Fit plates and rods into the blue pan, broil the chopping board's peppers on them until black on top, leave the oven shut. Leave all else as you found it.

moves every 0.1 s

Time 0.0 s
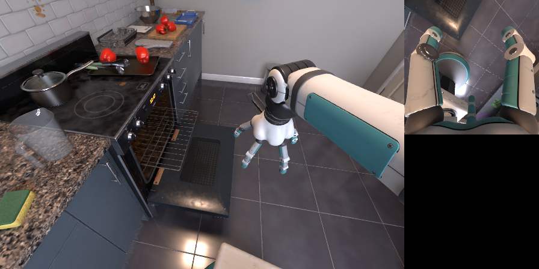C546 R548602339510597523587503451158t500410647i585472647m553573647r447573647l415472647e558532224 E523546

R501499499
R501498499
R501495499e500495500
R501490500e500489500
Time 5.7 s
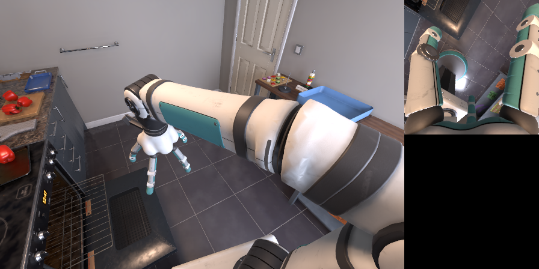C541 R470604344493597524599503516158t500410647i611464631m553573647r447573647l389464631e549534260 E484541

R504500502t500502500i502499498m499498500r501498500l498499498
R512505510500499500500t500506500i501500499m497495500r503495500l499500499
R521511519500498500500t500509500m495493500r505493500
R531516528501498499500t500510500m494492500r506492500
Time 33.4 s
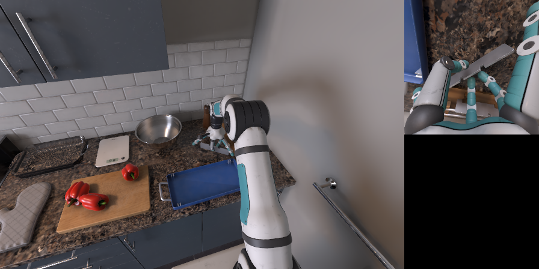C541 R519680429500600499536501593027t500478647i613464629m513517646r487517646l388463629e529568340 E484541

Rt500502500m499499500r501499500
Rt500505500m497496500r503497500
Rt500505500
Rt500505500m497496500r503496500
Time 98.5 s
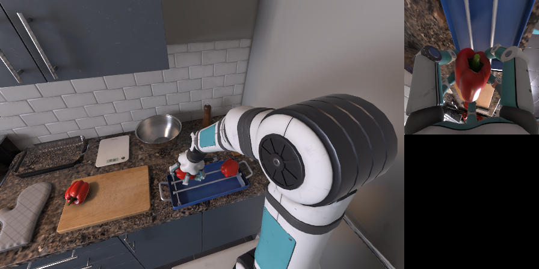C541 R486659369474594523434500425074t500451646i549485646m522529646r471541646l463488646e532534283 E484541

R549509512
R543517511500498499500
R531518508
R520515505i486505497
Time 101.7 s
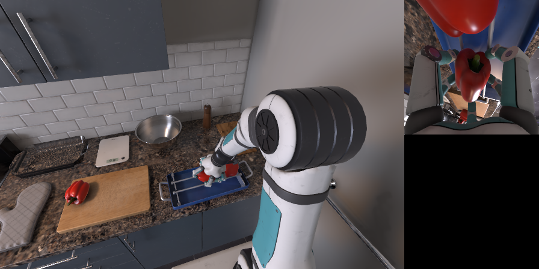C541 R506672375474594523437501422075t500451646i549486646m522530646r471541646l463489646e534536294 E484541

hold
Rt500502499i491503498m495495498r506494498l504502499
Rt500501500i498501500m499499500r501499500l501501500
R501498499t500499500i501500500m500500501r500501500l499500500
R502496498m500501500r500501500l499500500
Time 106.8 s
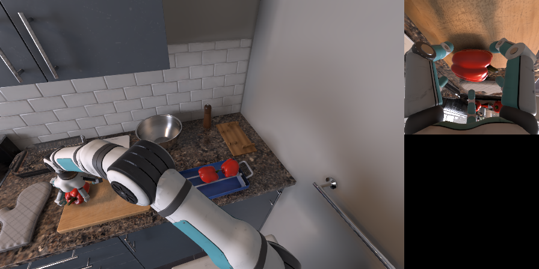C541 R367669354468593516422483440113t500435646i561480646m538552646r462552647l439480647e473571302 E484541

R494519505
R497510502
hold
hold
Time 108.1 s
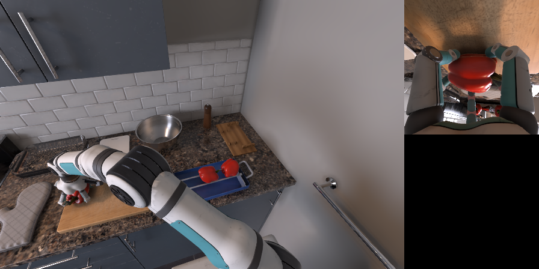C541 R365675355468593516422483440087t500452647i552483647m534547647r471540647l447484647e470575304 E484541

Rt500502499i494501499m496493499r503497499l506501499
Rt500505498i487504498m492488498r505493497l511503498
Rt500510498i484506498m491487498r506491497l515504498
Rl514504498
hold
Ri487506498
hold
R501497499m493488499
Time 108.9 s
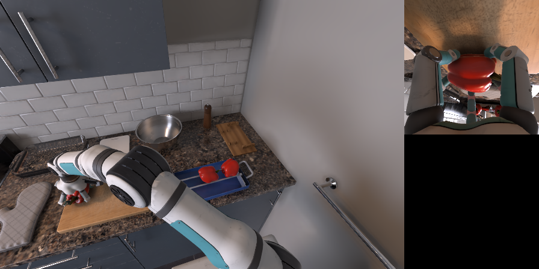C541 R365675355468593516422483440084t500452646i549483646m532545646r472538646l448484646e470575304 E484541

R501488500
R503477500
R510465500
R520462501
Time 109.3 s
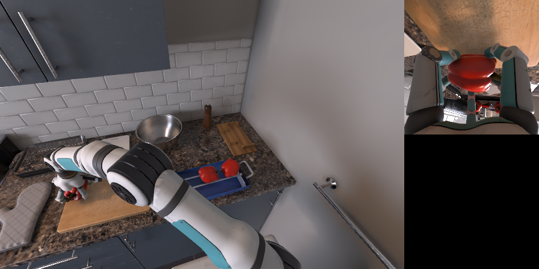C541 R367667355468593516422483440084t500452646i549483647m532545647r472538646l449484647e473571303 E484541

R535472503
R548488504499502500500
R553496504499504500500i487504498m494487498r506492498l514503498
R553497504499508499500
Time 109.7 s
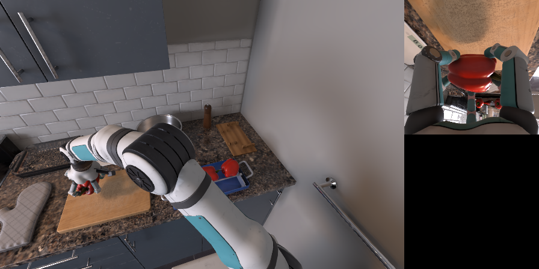C541 R385660357467593516420482442084t500452646i549483647m532545647r472538646l449484647e485557301 E484541

R553497504500512499500
R553497504500514499500
R553497504499516499500
R553497504499517498500
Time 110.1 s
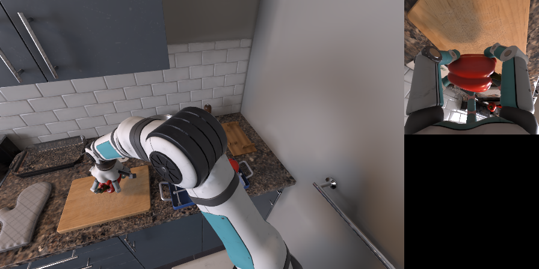C541 R407659359472594521410482460084t500452646i549483647m533544647r473537646l449484647e497547297 E484541

R553497504499517498500
R553497504499517499500
R553497505499517499500i487506497r505492498l514502498
R553498505499517499500
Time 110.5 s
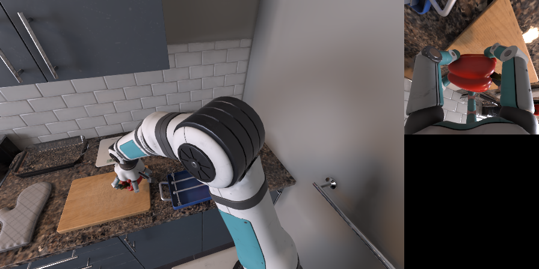C541 R430659362479594526403483484084t500452646i549483647m533544647r473537646l449484647e509541293 E484541

R553498504499517498500
R553497504499517498500
R553497504499517499500
R553497505499517499500
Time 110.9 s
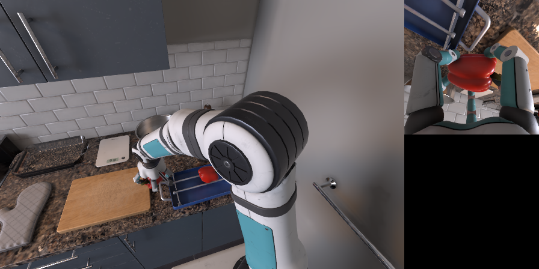C541 R453658364488595529402484509084t500452646i549483646m533545647r472537646l449484647e519537289 E484541

R552498505500517498500
R551501504500516498500
R547509504499511499500
R542517504499507499500l514501498
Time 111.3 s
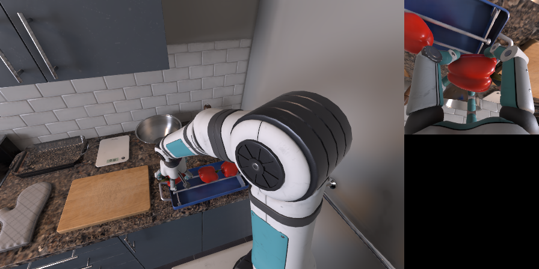C541 R474660366495595530406486531084t500452646i549483646m533545647r472537646l449484647e525535286 E484541

R531518503
R520513501
R510506500501500500500
hold
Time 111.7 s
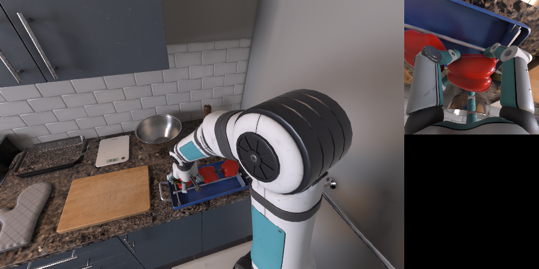C541 R483666367497595530407487533084t500452646i549483646m533545647r472537646l449483647e526535288 E484541

hold
hold
hold
R501500499
R501502499
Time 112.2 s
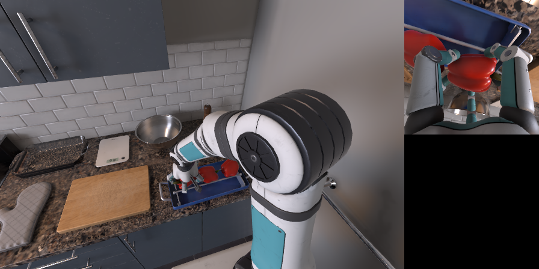C541 R483667367497595530407487533084t500452646i549483646m533545647r472537646l449483647e526535288 E484541

R501503499
R501504499
R501504499
R501504500t500509498r505494498
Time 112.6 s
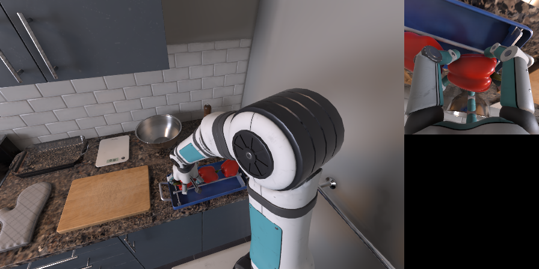C541 R483669367497595530407487533084t500452646i549483646m533545647r472537646l449483647e525536289 E484541

R501504500
R502504499
R502504499
R501498499
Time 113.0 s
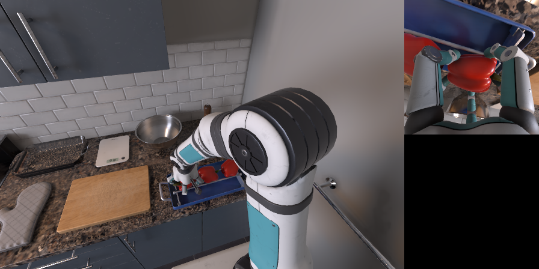C541 R483671367497595530407486533084t500452646i549484646m532545647r472537646l449483647e524536291 E484541

hold
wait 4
R502498499t500507499i490503499m496490499r504495499l511501499
Rt500503500i496501500m498496500r502498500l504500500
Rt500499500i500501500m500501500r500501500l499500500
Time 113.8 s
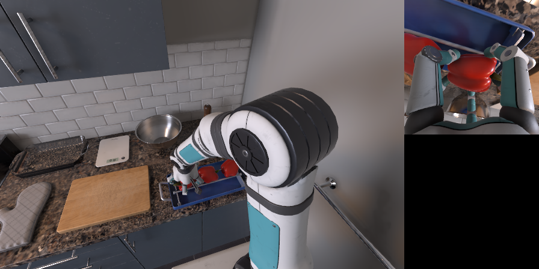C541 R483670367497595530407487533084t500452646i549483646m532545647r472537646l448483647e524536290 E484541

R501496498i500501500m500501500
R501490496i501500500r499501500
R502483494t500499500m501501500l500499500
R502474492t500497500i502499500m502502500r498502500l498499500
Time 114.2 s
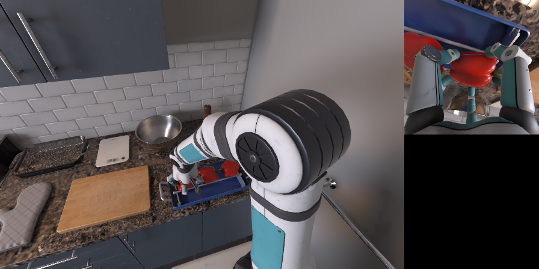C541 R483666366497595530407486533086t500451646i551483647m533546647r471538646l447483647e526535287 E484541

R503467489t500492500i506498500m504505500r495507500l494498500
R503466489t500489500i509498500m505507500r493510500l491497500
R502471490i507499500m504505500r494509500l494498500
R501483495i503500500m502502500
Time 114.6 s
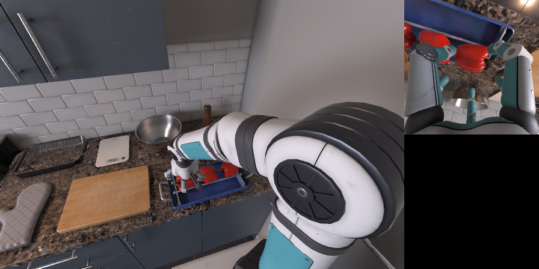C541 R484653362497595530407486533105t500441646i558481647m537552647r465547646l440481647e533533276 E484541

Rm500499500l501500500
R501500500
Rm498498500r500501500
hold
hold
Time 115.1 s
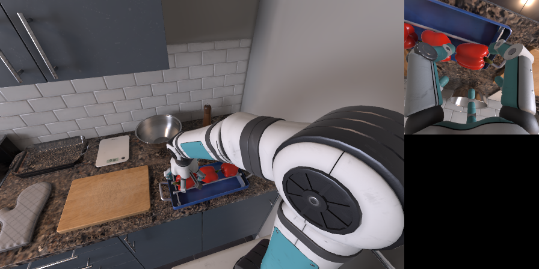C541 R484652361497595530407487533106t500439646i558481647m536550647r464549646l441481647e534533275 E484541

hold
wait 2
B499501500
B494503500
R501500500 B488507500
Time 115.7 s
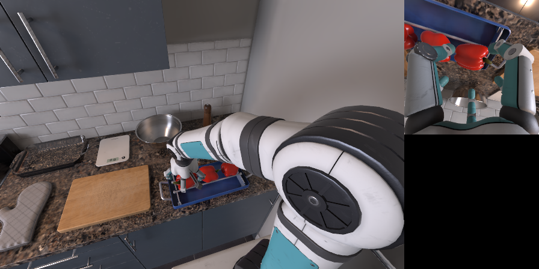C541 R484652361497595530407487533106t500439646i558481647m536550647r464549646l441481647e534533275 E484541

B481512500
B476516500
B470519500
B465522500
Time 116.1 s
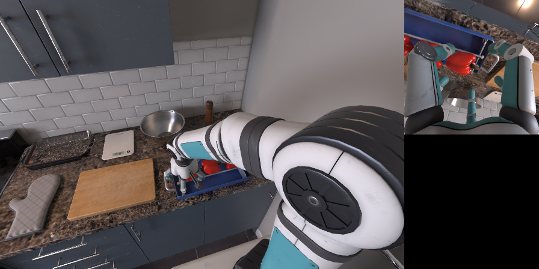C541 R484652361497595530407487533106t500439646i558481647m536550647r464549646l441481647e535533277 E484541

R501499499 B460524500
B457527500
B454529500
B451531499
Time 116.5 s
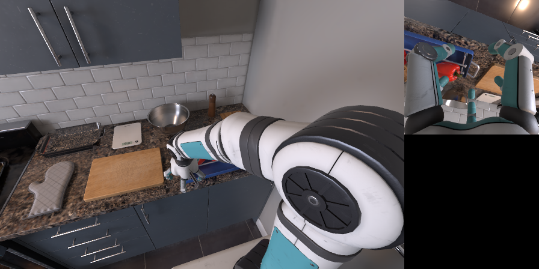C541 R484652361497595530407487533106t500439646i558481647m536550647r464549646l441481647e535533278 E484541

B448532499
B447532500
B447532500
B448533500
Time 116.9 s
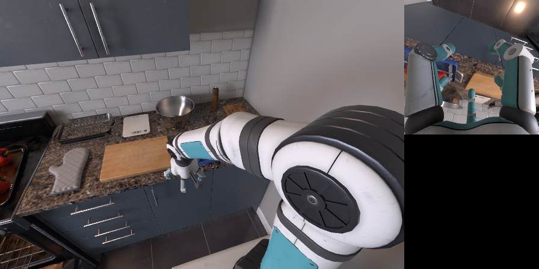C541 R484652361497595530407487533106t500439646i558481647m536550647r464549646l441481647e535533279 E484541

B449532500
B451531500
B453529500
B457527500
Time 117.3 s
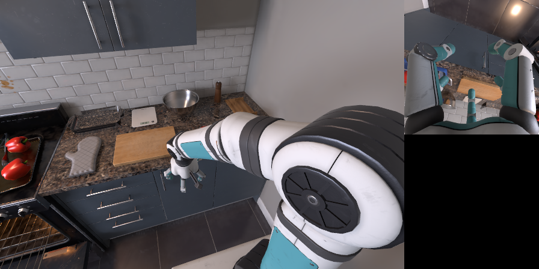C541 R484652362497595530407487533106t500439646i558481647m536550647r464549646l441481647e535533278 E484541

B461524500
B465522500
B470519500
B476515500
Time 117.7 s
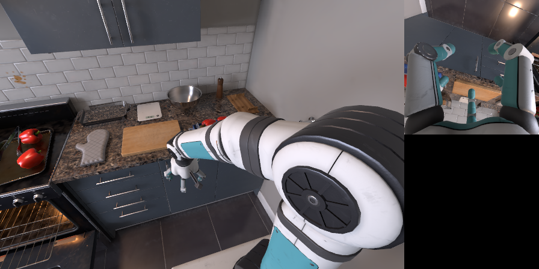C541 R484652362497595530407486533106t500439646i558481647m536550647r464549646l441481647e535533277 E484541

B482511500
B488507500
B494504500
hold
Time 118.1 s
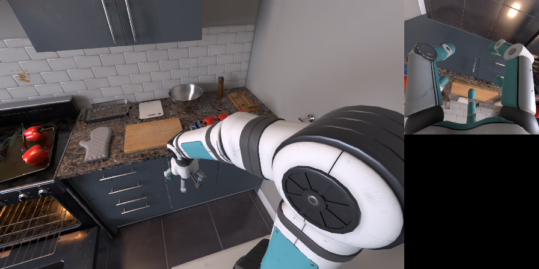C541 R484652362497595530407486533106t500439646i558481647m536550647r464549646l441481647e534533276 E484541

hold
hold
hold
hold
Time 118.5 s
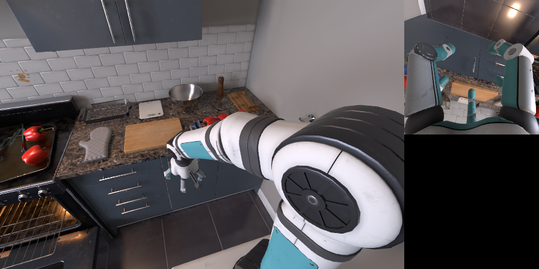C541 R484652361497595530407487533106t500439646i558481647m536550647r464549646l441481647e534533275 E484541

R508501509500503501500i499500500m500499500l502501500
R517503521499506502500
R525504532499509503500
R530505539499511504500
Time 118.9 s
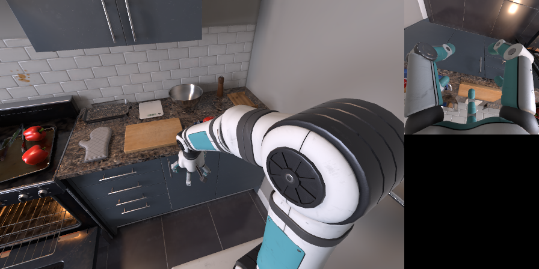C541 R491653372497596529411484543106t500439646i558481647m536550647r464549646l442481647e532533280 E484541

R533506542499513504500
R534507544499513504500
R534507544499513505500
R534506543499513505500
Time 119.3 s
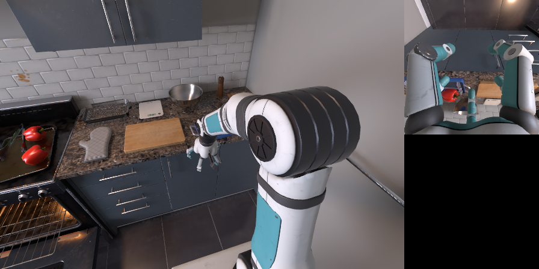C541 R505657391495596527422479560106t500439646i558481647m536550647r464549646l442481647e531536293 E484541

R534506543500513504500
R534506543500512504500
R534506543500512505500
R533506542500513505500
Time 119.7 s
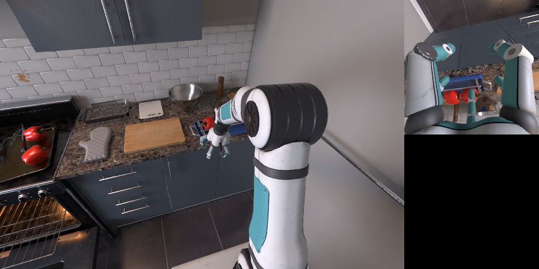C541 R520660410493596527437475573106t500439646i558481647m536550647r464549646l442481647e533541307 E484541

R533506542501513505500
R534506543501512505500
R534506543501512505500
R533506542502512505500
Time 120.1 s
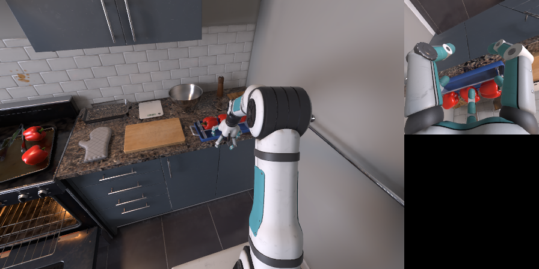C541 R534663429491595529453471583106t500439646i558481647m536550647r464549646l442481647e537549322 E484541

R533506542502512504500
R532507542502511504500
R526514540502510504500
R518520535501508504500
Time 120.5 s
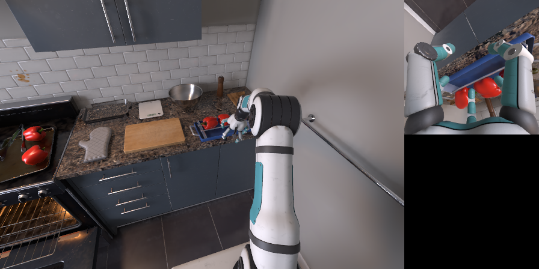C541 R546668447490594532469467589106t500439646i558481647m536550647r464549646l442481647e543561334 E484541

R508521525501504502500
R500518514
R497510505
hold
